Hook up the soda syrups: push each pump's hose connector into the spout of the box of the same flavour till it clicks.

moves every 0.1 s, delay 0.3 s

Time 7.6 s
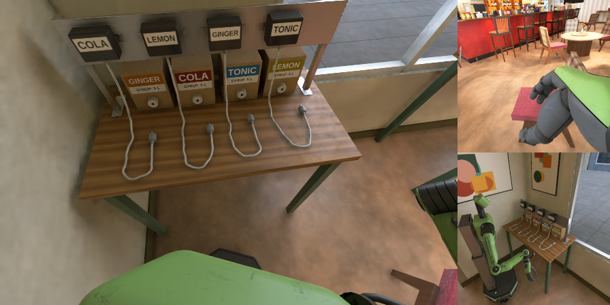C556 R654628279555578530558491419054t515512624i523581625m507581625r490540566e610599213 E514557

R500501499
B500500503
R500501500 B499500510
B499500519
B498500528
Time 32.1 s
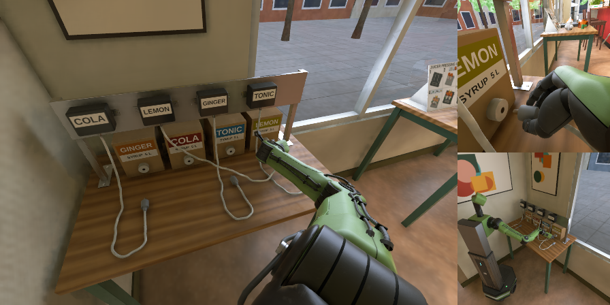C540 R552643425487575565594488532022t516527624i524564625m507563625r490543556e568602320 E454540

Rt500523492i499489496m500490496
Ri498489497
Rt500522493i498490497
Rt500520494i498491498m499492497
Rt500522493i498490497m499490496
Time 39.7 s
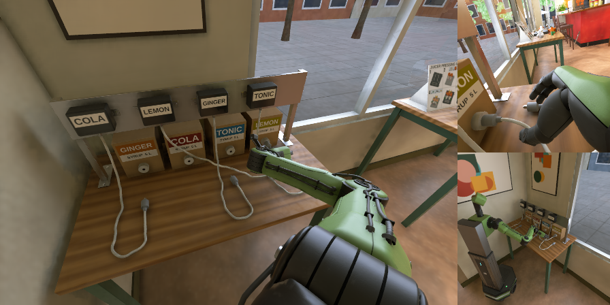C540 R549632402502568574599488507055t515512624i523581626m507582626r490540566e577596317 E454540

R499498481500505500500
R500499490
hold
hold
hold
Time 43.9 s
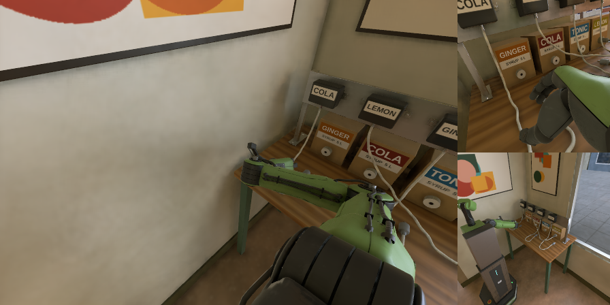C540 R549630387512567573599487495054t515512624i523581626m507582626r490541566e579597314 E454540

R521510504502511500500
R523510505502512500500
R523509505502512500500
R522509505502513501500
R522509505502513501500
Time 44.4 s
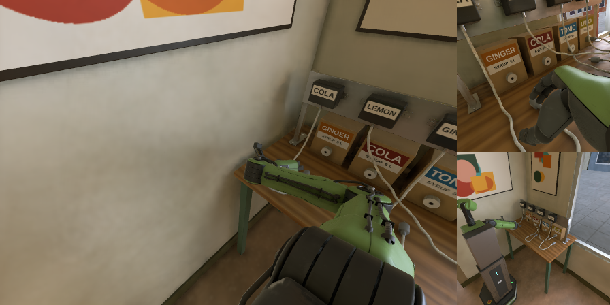C540 R558634388523565572597488480054t515512624i523581626m507582626r490541566e578598314 E454540

R520508504501512500500
R518507504501511500500
R514506503501509501500
R509504502500506500500
R505502500500503500500
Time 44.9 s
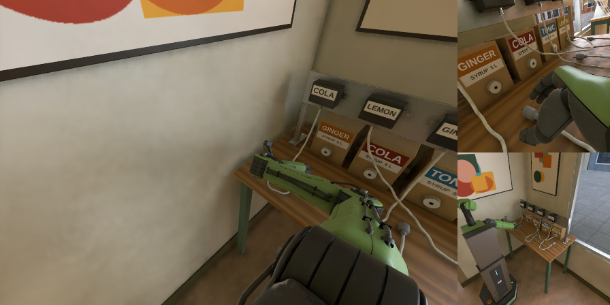C540 R570639391538564567590490458054t515512624i523581626m507582626r490541566e575601315 E454540

R502500500500501500500
hold
hold
R503502501500503501500t500502500m500499500
R506506502499506502500t500501500
R508508502498509502500t500508499i500496499m500496499r500500499
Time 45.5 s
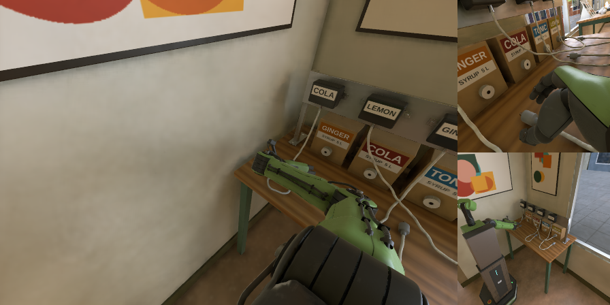C540 R574640391543563564587490451054t515512624i523581626m507582626r490541566e573602316 E454540

R510509502498510502500t500502500i500498500m500498500r500500501
R509509502498511503500t500508499i500496499m500496499r500500499
R508508503498511503500t500499500i501500500m499500500r500500501
R508510504497509504500t500505500i500497500m500497500r500500499
R508513504497507504500t500498501i500501501m500501501r500500501
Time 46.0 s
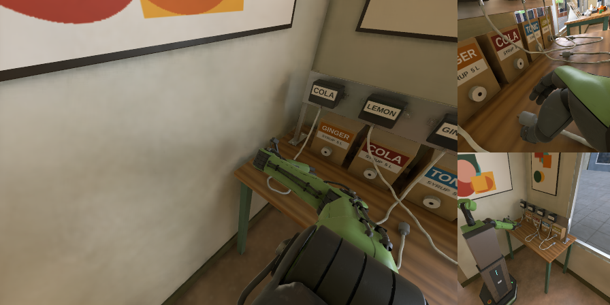C540 R578644392549566557580492441047t515517624i523579625m507579625r490541565e568605317 E454540

R507513504499505504500t500505500i500497500m500497500r500500499
R506512504500502503500t500501500i500497500m500497500r500500501
R503509502t500504500i500494500m500495500
R500505501t500503500i500495500m500495500
R500502500i500495500m500495500
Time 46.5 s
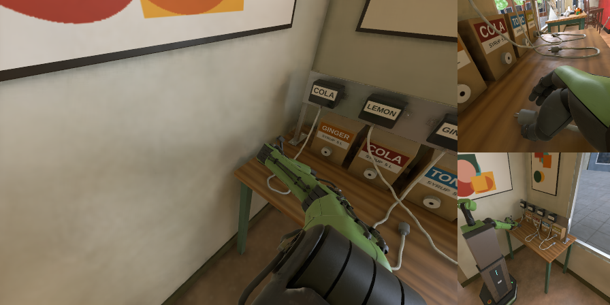C540 R582650394552572546571494430043t515519624i524577626m506577625r490540566e561606322 E454540

R500502500500500500500t500503500i500494500m500495500
Rt500503500i500494500m500495500
R499501500t500503500i500494500m500495500
R500501500500500500500t500504500i500494500m500495500
R500502500t500501500i500499500m500495500
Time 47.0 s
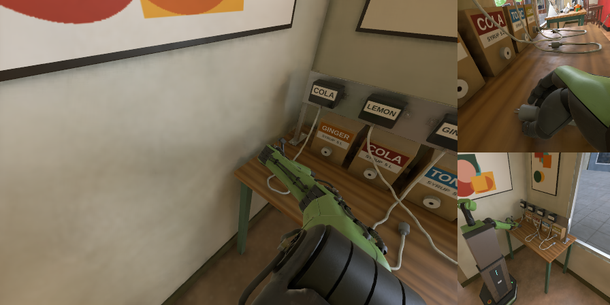C540 R583653394551573546571496430032t515523624i524570626m506570625r490540566e560607322 E454540

Rt500499500m500495500
Rt500509498i499494498m500496498r500500499
Rt501519495i499489497m499493497r500500497
R499501501t502528491i498486496m499489495
Rt502526491r500500497
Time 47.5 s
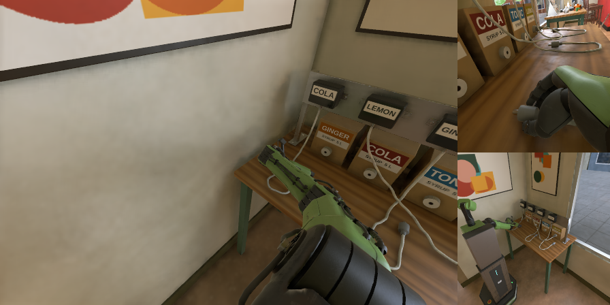C540 R583654395551573546571496430025t515524625i524565626m507564626r490540566e559607322 E454540

Rt503526491i498486495m499488495r500500497
Rt503523493i498487496m499489496
Rt503525492i498485495m499488495r500500497
R500499500r500500497
R499492499500499498500
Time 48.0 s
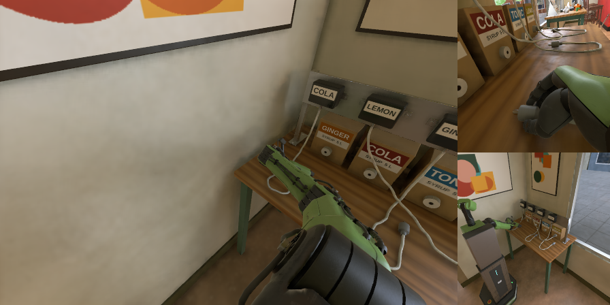C540 R583654394550573546571496430021t515527624i524563626m506564625r490541563e559607322 E454540

R497484499502498497500t503522493i497488496m500490496r500501497
R494478497503495495500t503518495i498490497m500492497
R491477495503492494500r500501498
R489481495503490495500r500501499
R488488495503488496500r500501499
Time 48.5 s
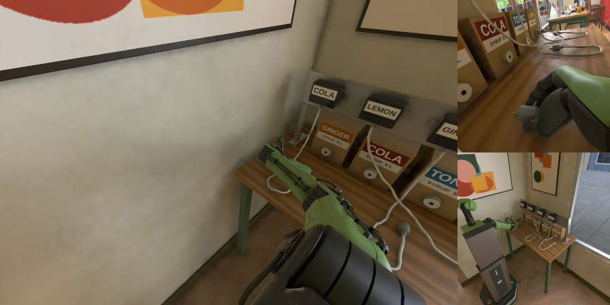C540 R582649394552570549572495431021t515527624i524563626m506563625r490541558e561606321 E454540

R485491495502486497500r500501499
R481491494501485497500
R478489493501485498500
R475489492501485499500t503520494i498489496
R473488492501485500500t503522493i498488496m499490496
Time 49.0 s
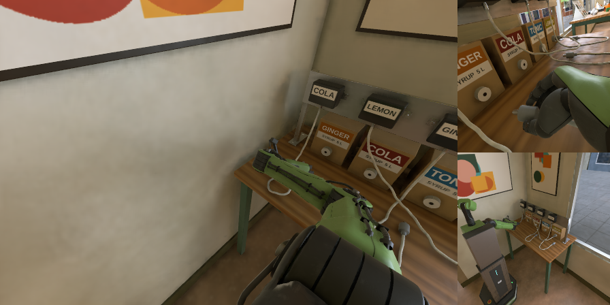C540 R575641392544564563585491449022t515527624i524563626m506563625r490543556e571603317 E454540

R471487492501485501500t503520494i498489496m499491496
R470487492501486502500t503522493i498488496m499490496
R472488492502488502500t503519495i498490497m500492497
R478490494502491503500
R484494496501494502500
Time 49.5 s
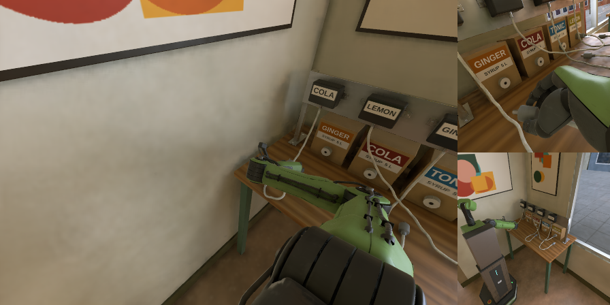C540 R560634388525562574596491474022t515527624i524563625m506563625r490543556e578599314 E454540

R491497498500496501500
hold
hold
hold
B501500498
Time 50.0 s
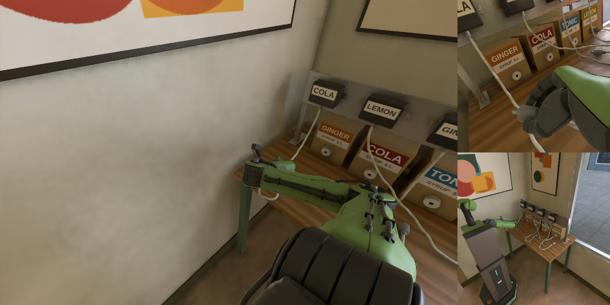C540 R551630386513561578599495487022t515526624i524563625m506563625r490543556e580597314 E454540

R499499500 B503500490
B506500479
R500500500 B509500468
B512500458
B514499449
R500500500 B517499440
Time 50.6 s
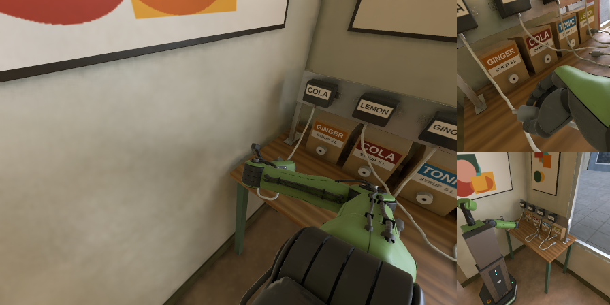C540 R551630386513561578599495487022t515526624i524563625m506563625r490543556e579597315 E454540

R501500499500501500500 B519499434
B520499429
B521498424
B522498421
B523498421
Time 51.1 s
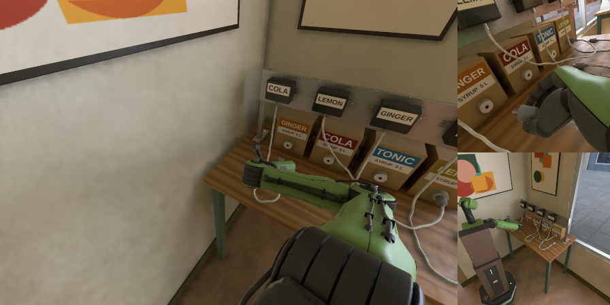C540 R551630386514561578599495486022t515526624i524563625m506563625r490543556e578597315 E454540

B523498423
B522498424
Rt503522493i498488496m499491496 B520498428
Rt503519494i498490497m499493497 B519499434
B517499440
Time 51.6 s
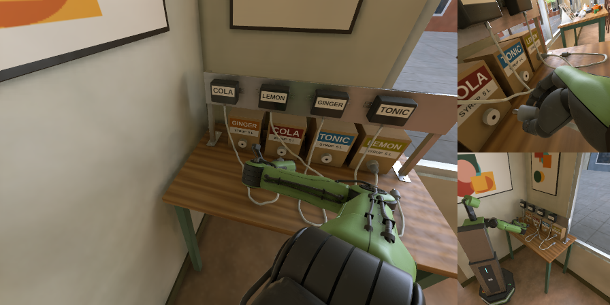C540 R551630386514561578599495486022t515526624i524563625m506563625r490543556e578597315 E454540

R499500500m500493497 B515499446
B512499455
B509499466
B506499477
R499499500500499500500 B504499487
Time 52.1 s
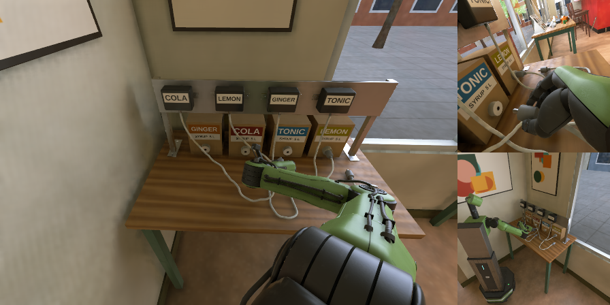C540 R551631386514561578599495486022t517526624i524563626m506563625r490543556e579597314 E454540

R498499500t500519495
hold
hold
hold
Rt499520494m500494498 B500500500
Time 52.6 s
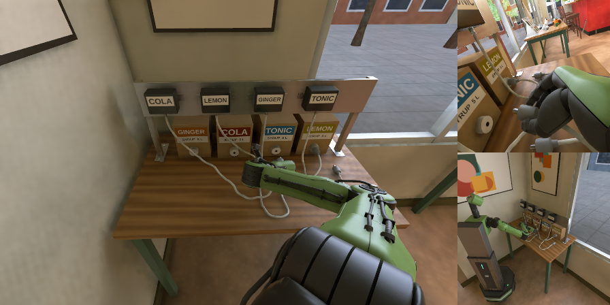C540 R551630386513561578599495487022t517526624i524563626m506562625r490543556e580597314 E454540

Rt500522493i499488496m500493497
Rt499521494i499489497m500494498
Rt500523493i498488497m500492497
Rt501526491i498487496m500491496
Rt502527491m499490496
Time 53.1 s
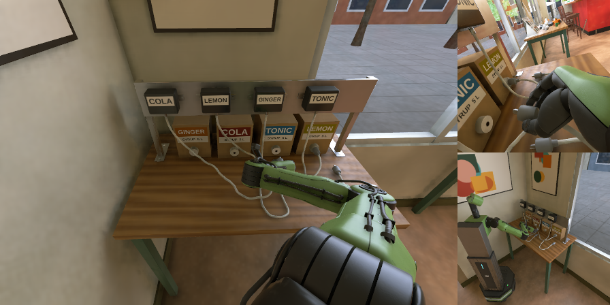C540 R551630386513561578599495487022t516526624i524563625m506562625r490543556e580597314 E454540

hold
hold
hold
hold
hold
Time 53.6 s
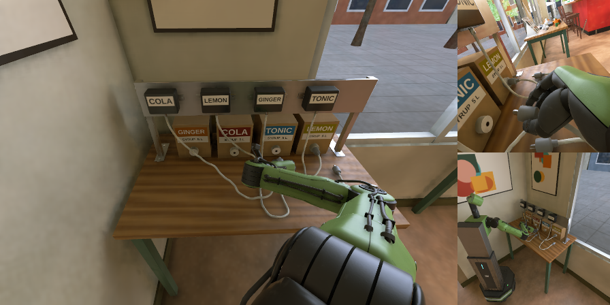C540 R551630386513561578599495487021t515526624i524562626m506562625r490543556e580597314 E454540

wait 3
R491500500499498502500
R481500499498496505500
R471499499498495508500t502525492i497488496m500492497
R463499499497494510500t503527490i497487495m500490495
R457499499496493512500
R453500500496493513500
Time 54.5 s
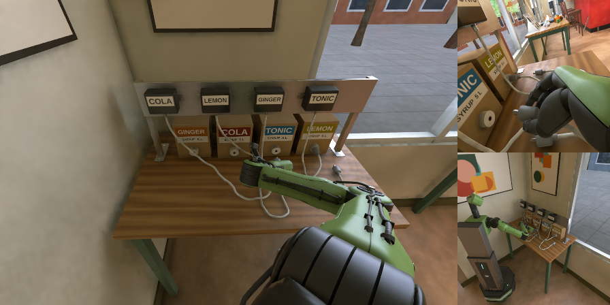C540 R548630386511562578599497489021t515526624i524562626m506562625r490543556e578599314 E454540

R452500500496493513500m500490496
R452501500496493512500
R458507506496493511500t502523493i498488496m500491497
R466515513497494509500t502518495i498490497m500493497
R480522520498496506500t502520494i498489497m500492497
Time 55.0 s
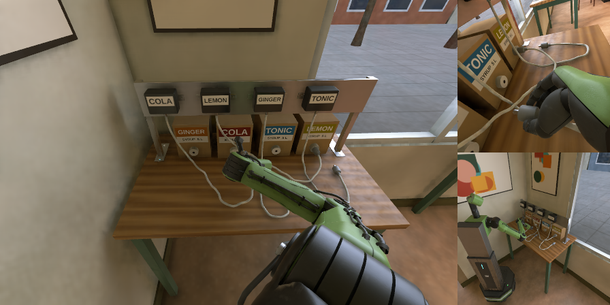C540 R523630386486567573598520500021t515527624i524563625m506563625r490543556e564612314 E454540

R492524524499498504500t503522493i498488496m499491496
R497520526499499502500t503525492i498487496m499490496
R499514527499499501500t504526491i498486495m499489495
R500509523
R500505517
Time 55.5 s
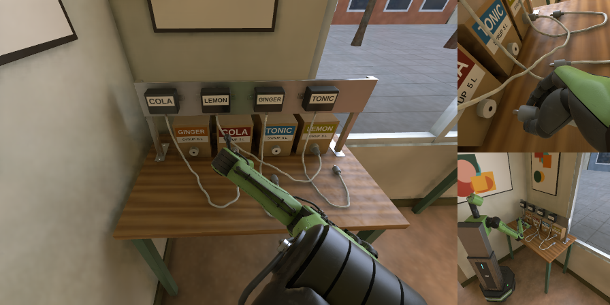C540 R508639394471568567594534507022t514527624i523563626m507563625r490543556e551619314 E454540

R500502509500500501500
R501501503t504523493i499488496m500491496
Rt503519495i499490497m500493497
hold
R500499500500500500500
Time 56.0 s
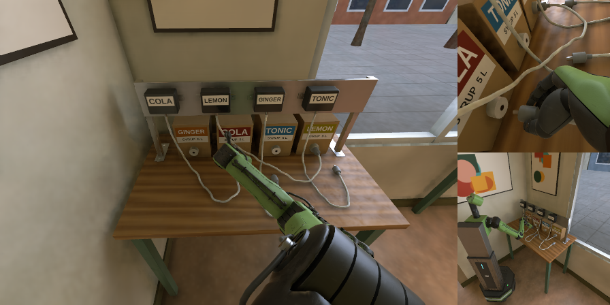C540 R507643404469568566593535507021t514527624i523563625m506563625r490543556e546618317 E454540

Rt504522493i498489496m499491496
R499500503499502501500t504525492i498487496m499489496
R499501505498503501500t504526491m499489495
R499502507498504501500
R499501508498504502500
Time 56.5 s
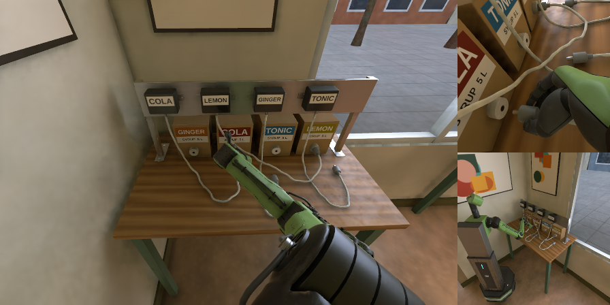C540 R508643404469568567593535507022t514527624i524563625m506563625r490543556e546618317 E454540

R499501510498504502500
R499501511498503502500
R499501512
R500500512500501501500
R499499512500500501500
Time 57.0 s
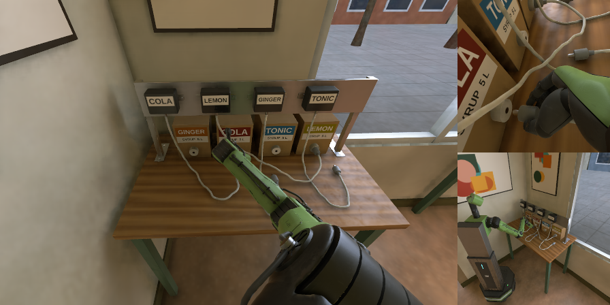C540 R507644409472569566592538500021t514527624i524563626m506563625r490543556e541617320 E454540

R497498512500500502500
R496498515t507528490i497484494m500486494
R496499515t507531488i497482493m500485493
R496498513501499502500t506533486i497481493m500483492
Rt506534486i498480493m499482492
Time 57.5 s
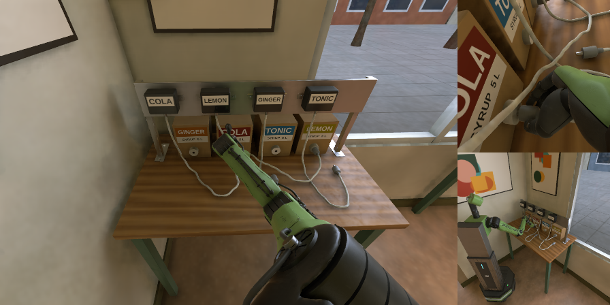C540 R507644415472570566592540497021t513528624i524563626m506564625r490543556e536615324 E454540

hold
hold
hold
R498499504501499500500
R499500500501499499500
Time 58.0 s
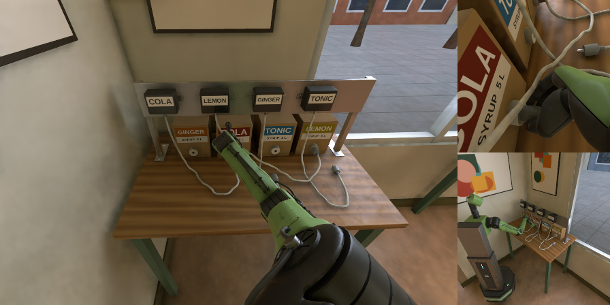C540 R506644417471570566591541496020t511529623i525563626m505565625r490543556e534614325 E454540

R500500498
R500500496501499499500
R499500496
hold
R499500497t506535486i495480493m501481492
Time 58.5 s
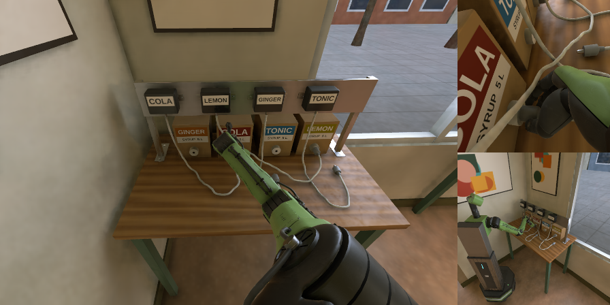C540 R507644416472570566592540497020t512529624i526563626m504565625r490543556e536614324 E454540

hold
hold
R499499500
R499499503m498481491
R498499502t504524492i496489496m499489495r500499502
R498499500t503502499i499505499m500505498r500498506
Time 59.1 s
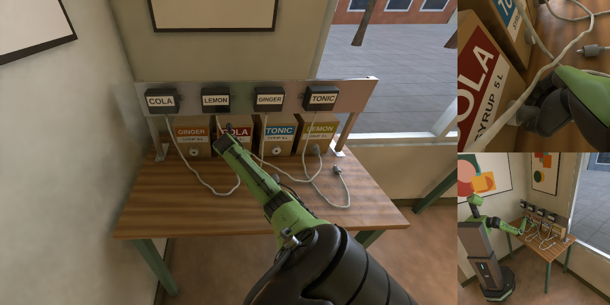C540 R508644415471569566592540498020t513528624i526562626m507564626r490543556e537615323 E454540

R499500500t503486500i501516499m500516499r500499507
R500500499500500500500t503483500i499519499m500517499r500500507
Rt502482500m500515500r500499505
R500499498t500492500i498507500m500505500
R500497492t500499500i499501500r500499502
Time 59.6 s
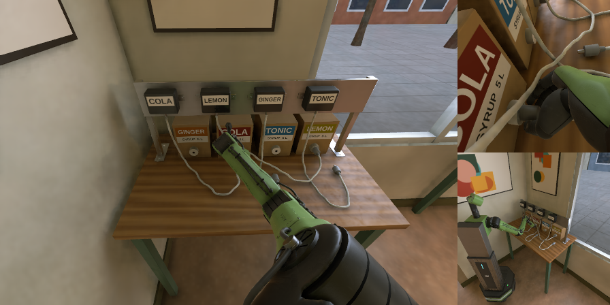C540 R507644416471569566592540498027t514527624i525568625m506569625r490541561e536614323 E454540

R500493484501501499500i500499500
R501490477501501498500
R501489474
R500488471501501498500
R500486469
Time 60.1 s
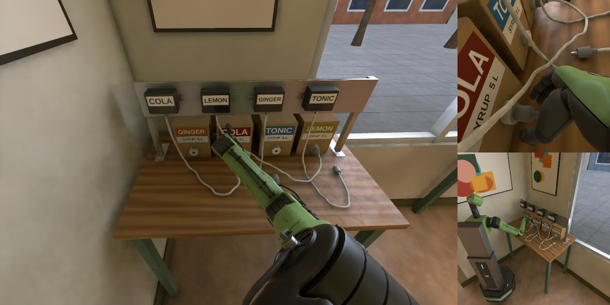C540 R507642411473569567592539497055t515512624i524582625m506582625r490540566e538615322 E454540

R501484465503500499500
R504482462504499498500
R515484463504497494500
R526488469504496490500
R534494478503495486500
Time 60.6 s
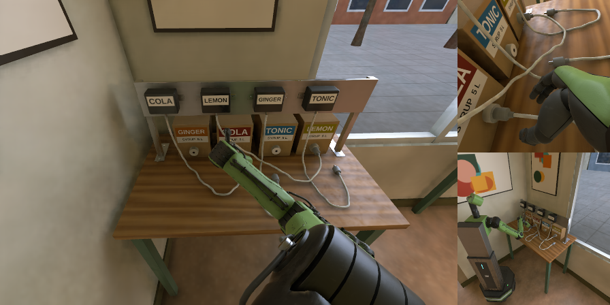C540 R508635394475567570593537498054t515512624i524582625m506582625r490540566e547618317 E454540

R537498485503495484500
R538500488502495483500
R538500488502496483500
R538500488503496483500
R536502489503496484500
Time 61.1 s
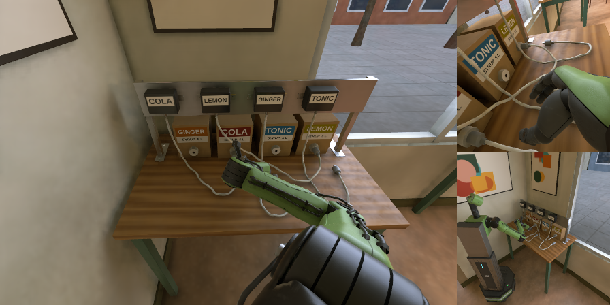C540 R524630381484567572599515508054t515512624i524581625m506582625r490540566e568611312 E454540

R529512492500496489500
R520522494498496494500
R511523497497497499500
R503518499497498502500
R500510500
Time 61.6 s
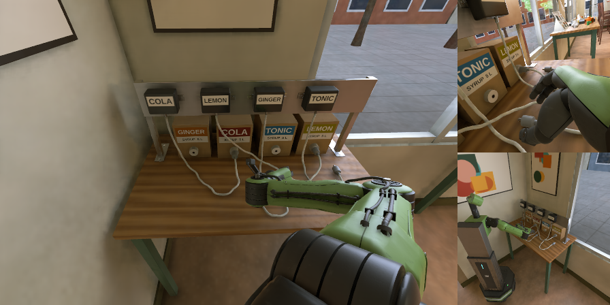C540 R543634375495568574598489517054t515512624i524581625m506582625r490540566e585590312 E454540

hold
hold
hold
R503507502499501500500t500502500i500497500m500497500
R508513506499502501500t500506500r500500499
R511518509499503502500t500503500i500497500r499500500
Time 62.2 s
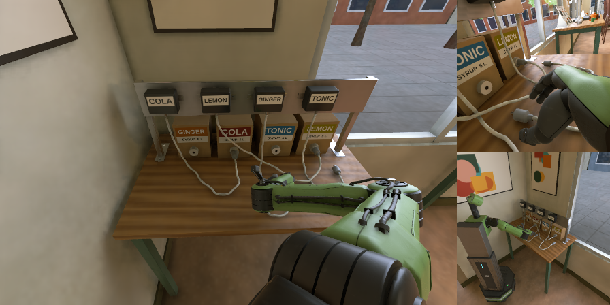C540 R545640375492570571598491520054t515512624i524581625m506582625r490540566e588589310 E454540

R512521511498503502500t500504500i500495500m500495500r500500501
R508520516498502502500t500503500r500500501
R504515520498501502500t500504500i500495500m500495500
R500509519499500502500m500497500
R499504515t500504500i500498500r500500499
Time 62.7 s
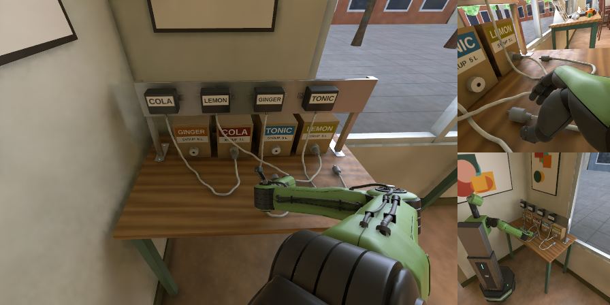C540 R549648378493571570598493516047t515516624i524578625m506578625r490540566e587593308 E454540

R500502508t500512498i499494499m500494498r500500497
R500502502500500500500t499504500i500496500m500495500r500500499
R500502500t499503500i500496500
R500501500500500500500t500500501i501498501m500498501
R500501500t500502501i500496501m500496501r500500501
